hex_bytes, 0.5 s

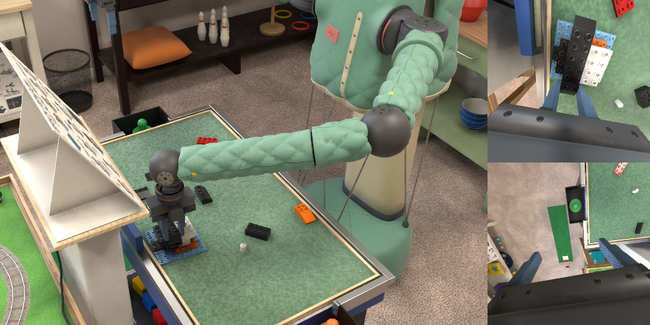R -422 828 1762, 0 100 0, 60 0 -80, 110. L -170 1102 1134, 0 100 0, 91 0 42, 30. Base. Camera 1198, 0 61 79, 100 -1 0

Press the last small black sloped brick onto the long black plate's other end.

8087FE7FB8008008000008027FF8B6800800800FCD800800800
